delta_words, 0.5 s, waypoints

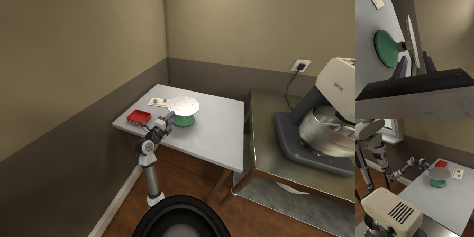R -28 434 479, 50 -1 86, -1 -100 0, 40. Camera 1402, 0 68 73, 100 0 0

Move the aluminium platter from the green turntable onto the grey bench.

R right 28 down 2 away 46 tipaway 0
